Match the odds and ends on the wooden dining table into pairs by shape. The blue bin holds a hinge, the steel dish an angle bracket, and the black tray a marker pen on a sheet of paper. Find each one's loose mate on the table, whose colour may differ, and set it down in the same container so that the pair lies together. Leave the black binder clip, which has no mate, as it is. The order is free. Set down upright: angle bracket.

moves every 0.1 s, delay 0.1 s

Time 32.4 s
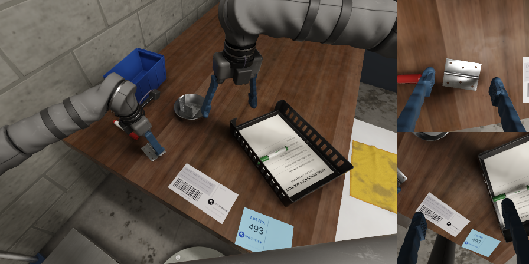C554 R520607349500600500597500524124e600545325 L457652352513599511565500424092e383592294

L501508501e500500500
L502516502e501500501
L502525503e503505499
L502528504500499499500e505510498
L502525502
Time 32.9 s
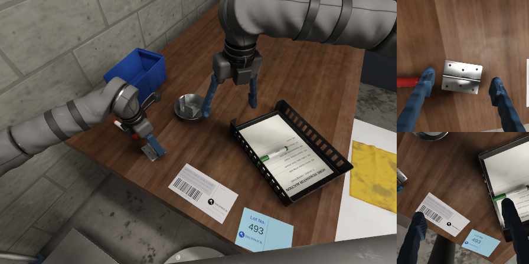C554 R520607349500600500597500524124e600545325 L458658353513599511565500424092e384593294

L502519502
L501511501
hold
hold
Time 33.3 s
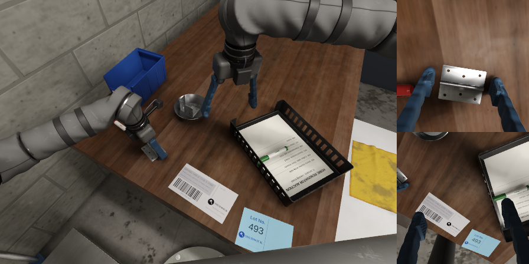C554 R520607349500600500597500524124e600545325 L459664354514598511566499425092e385596293

L500500499500500500477
hold
hold
L500500500
hold
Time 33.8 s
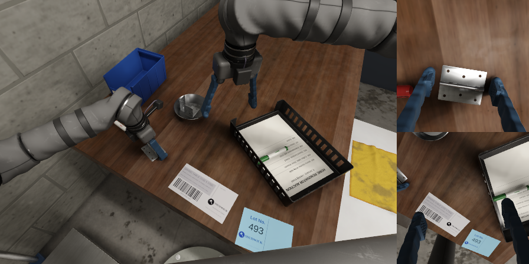C554 R520607349500600500597500524124e600545325 L458664353514598511566499425087e385596293

hold
L501499500
L500493501500500500492
L499485502
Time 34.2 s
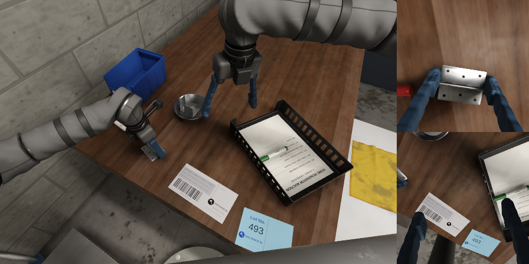C554 R520607349500600500597500524124e600545325 L459664353514598511566499425074e385596293

L496473508501499500500
L492463515502498499500
L486456526503496497500
L481454535505493494500
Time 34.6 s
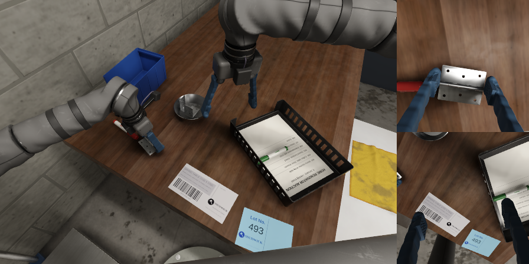C554 R520607349500600500597500524124e600545325 L456653358514598514567500426074e383590295

L477456542506491493500
L475459546507489493500
L474462549508489493500
L473464551509489493500
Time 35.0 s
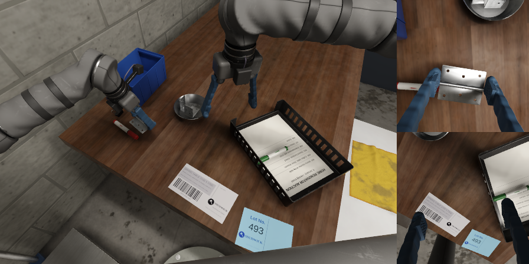C554 R520607349500600500597500524124e600545325 L448638373520595522575499434074e380585296

L472467552509489493500e501495503
L471469554510489494500
L471473555510489495500
L470476556510489495500
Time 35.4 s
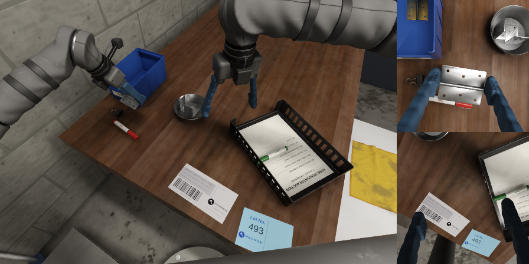C554 R520607349500600500597500524124e600545325 L440629389524591533582499443074e381583297

L470479556510489495500
L469483557510489495500
L470490554509490496500
L473500549508491497500
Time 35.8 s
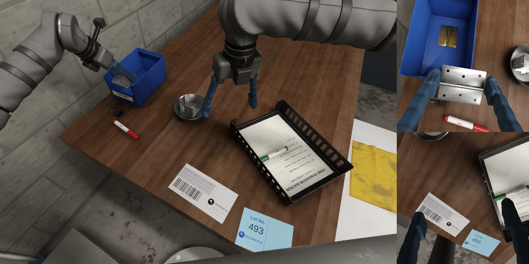C554 R520607349500600500597500524124e600545325 L428622411525585547589499455074e386580302

L481508535
L489513520504497500500
L496511508
hold
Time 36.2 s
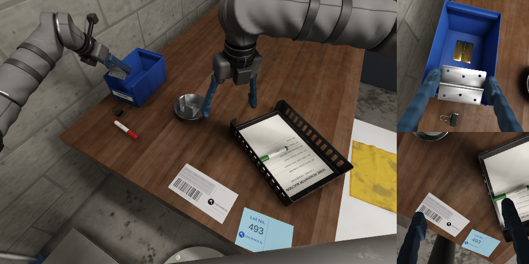C554 R520607349500600500597500524124e600545325 L423625420524582552591500459074e390581305

hold
L501501500
hold
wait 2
L501507502
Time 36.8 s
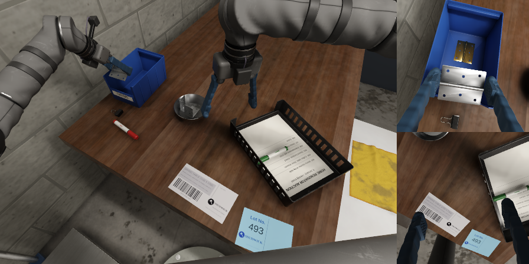C554 R520607349500600500597500524124e600545325 L423626420523582552591500459074e390582305

L502516505
L504530509500499500500
L504541512
L506550515
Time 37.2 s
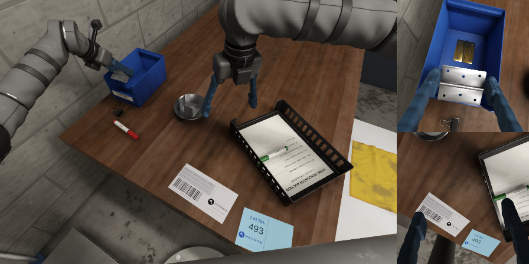C554 R520607349500600500597500524124e600545325 L424632422523582552592500460074e395584307

L506553516
L506551513
L504546511
L503538508
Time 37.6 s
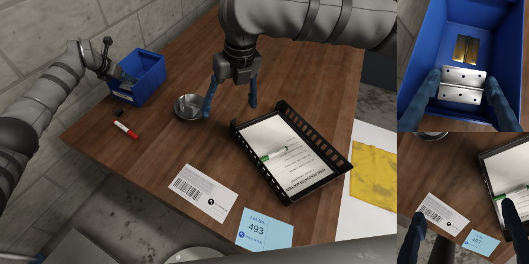C554 R520607349500600500597500524124e600545325 L426648426524582552592499460074e404587310

L502530506
L501522503
L500516501500500500511
hold
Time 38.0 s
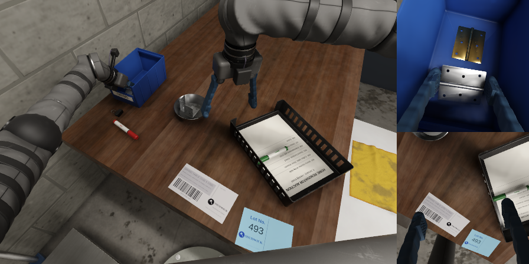C554 R520607349500600500597500524124e600545325 L427660429523582552592499460074e415587313

hold
hold
hold
hold
R493503502500500500460 L500492500
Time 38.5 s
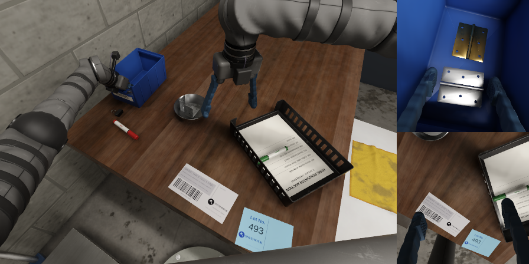C554 R520607349500600500597500524124e600545325 L427661429523582552592499460085e416587314

R484507504500499500460 L500482499
R470513508502497500460 L497466495e469506487
R458518511503494501460 L496454490
R448522513505491502460 L494443485499500501500
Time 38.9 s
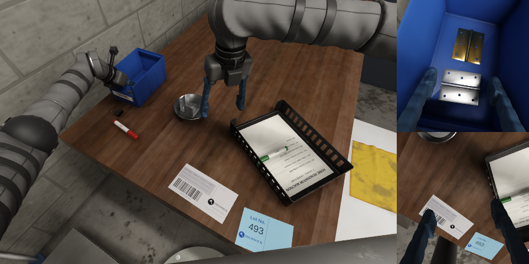C554 R513610351500600501597500526084e595546328 L427654428523582552592500460085e411588312

R443523515506488502460 L492438481497500501505
R440525515507487503460e451528513 L488439476496500502500
R439525515507486503474e451530510 L483442470495500502500
R439525515508487504500 L476450463494500502500
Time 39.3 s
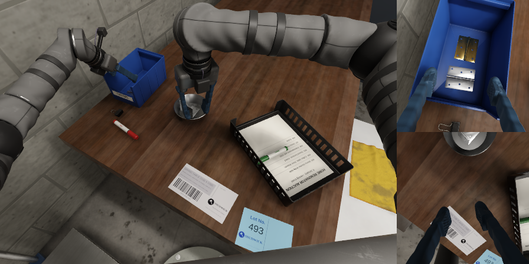C554 R492619357497600507591500541034e575556334 L423631420521584550592501461090e393583306

R438525516508487504500 L470458458494501501500
R439525516508487505500 L464470452494501501500
R438525516507486505500 L461480449494501502500
R439525516507486505500 L458491447494500502500
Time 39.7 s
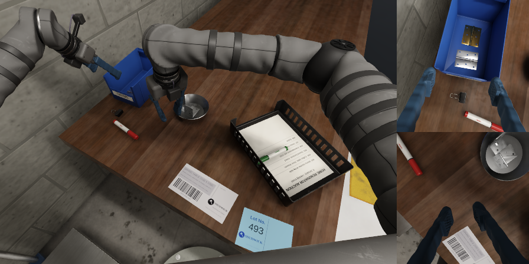C554 R473627362492599513585500553034e562563335 L413620407519587546592501461090e381578299

R438525516507486505500 L458498447494500502500
R439525516507486506500 L460504450495500501500
R439526515507486506500 L465507455496501501500
R440527516507487506500 L473507466497501500500
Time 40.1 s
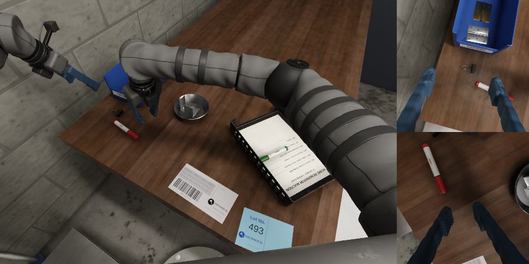C554 R452635367484597518575500566034e545571333 L399619390516590541592501461090e367576286

R441527515506487506500 L481506477
R447528515505489505500 L490503488
R457529513504492504500 L496502494499500500500
R470526509504495503500 Le501503500
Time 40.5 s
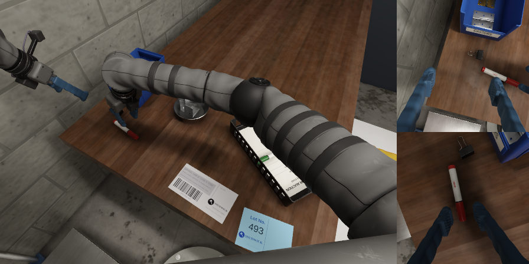C554 R433645372476595519565500576034e527578327 L393621382517590540592501460090e361575277

R483520506
R492512504502499502500
hold
hold
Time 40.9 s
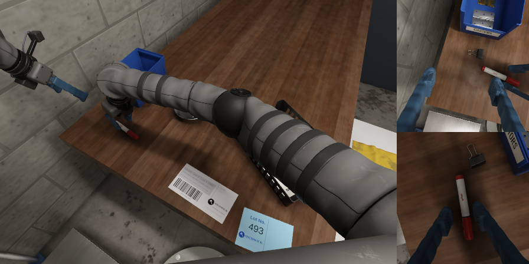C554 R427651374474594521562500578034e518581322 L393621382516591539592500460090e361576277

R500500500
hold
hold
R499508501
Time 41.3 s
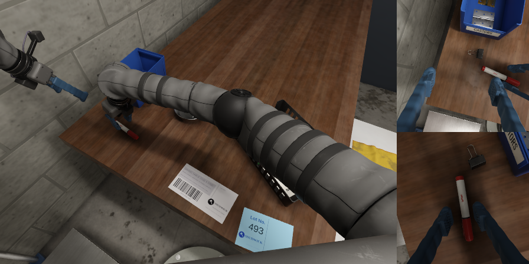C554 R427651374473594521562500578034e518581322 L393621382516591539592501460090e361576277

R497517503
R496526504500499500500
R495529504
R496525503
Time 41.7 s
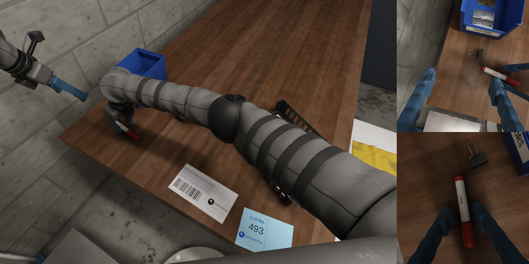C554 R426659375473594521562500579034e514583319 L393621382516591539592501460090e361576277

R497519503
hold
hold
R500501500
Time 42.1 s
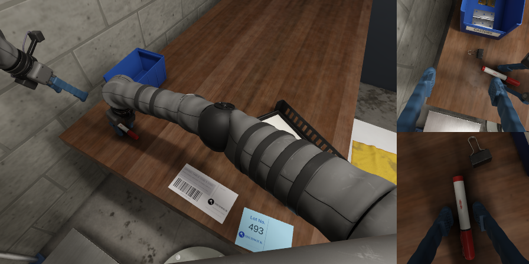C554 R425663376473594521562500579034e510584316 L393621382516591539592501460090e361576277

R500501500500500500476
hold
hold
hold
hold
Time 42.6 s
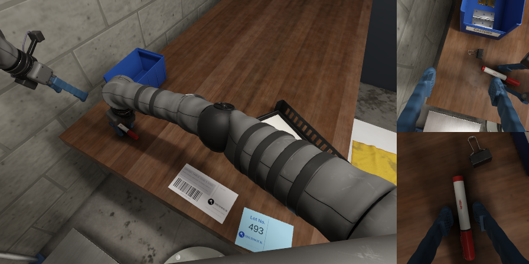C554 R425663376473594521562500579029e510584316 L393621382516591539592501460090e361576277

hold
R500498500
R500494500
R500488500500500500493
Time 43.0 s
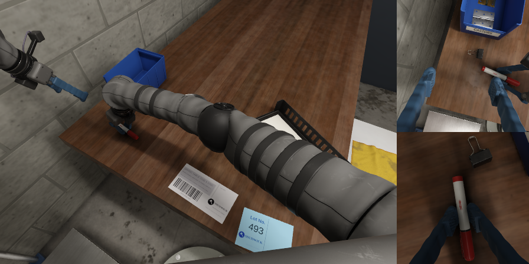C554 R425663376473594521562500579015e510584316 L393621382516591539592501460090e361576277

R500480500
R500473500
R500474500
R500479500
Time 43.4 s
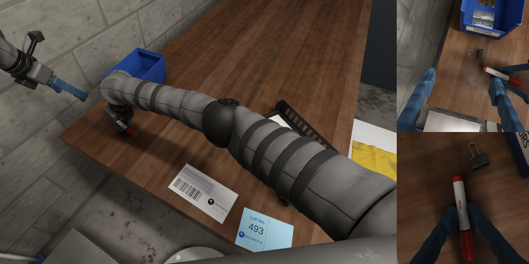C554 R425656376473594521562500579015e513582319 L393621382516591539592500460090e361576277

hold
R500494500
hold
hold
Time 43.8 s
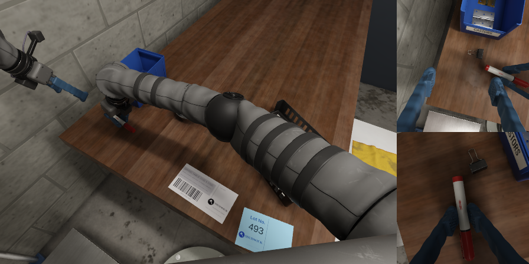C554 R425652376473594521562500579015e514581320 L393621382516591539592500460090e361576277

hold
R508500499
R517499498500499500500e526503513
R533497496500497500500
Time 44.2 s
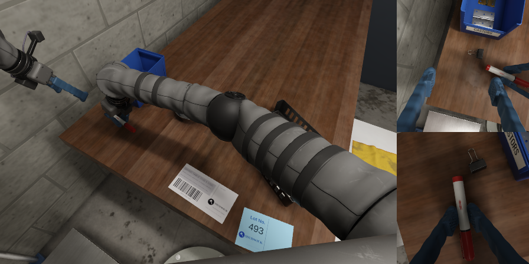C554 R426652376473594521562500579015e515581320 L393621382516591539592500460090e361576277

R546495494500494500500
R557494492499490500500
R563494491499486500500
R566493491499484499500
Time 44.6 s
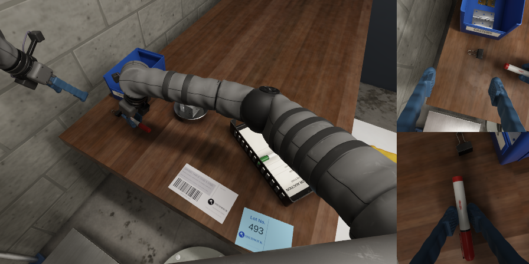C554 R444650373471594519554499584015e540584328 L393621382517591539592500460090e361576277

R567493491499483499500
R567493492499483499500
R566493491498482499500
R566493491499482500500
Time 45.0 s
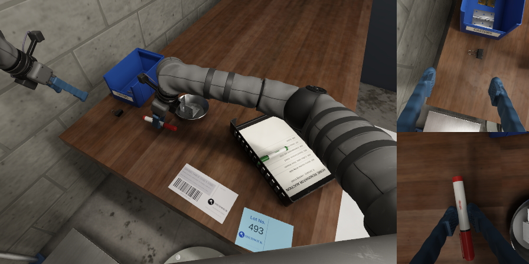C554 R464648371468594514538499592015e559585330 L393621382517591539592500460090e361576277

R566493491499482500500
R567493491499483500500
R567493491499483499500
R567493491499482499500
